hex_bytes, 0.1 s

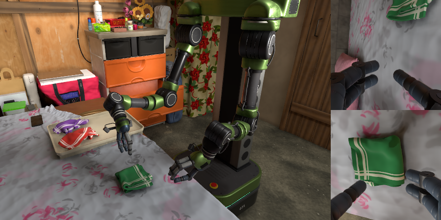R -179 596 870, 15 94 -30, -51 33 80, 56, tips 0 -37 146, 12 36 147, -12 36 146. L 35 591 682, -83 51 -22, 45 85 29, 21, tips 0 20 145, 12 -18 147, -12 -18 147. Base. Camera 1192, 0 41 91, 100 0 0

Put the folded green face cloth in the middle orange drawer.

80080C8767CF7EF7FD8E3800800800800800800800800800800800800800800800D68800800800800800800800800800800800800
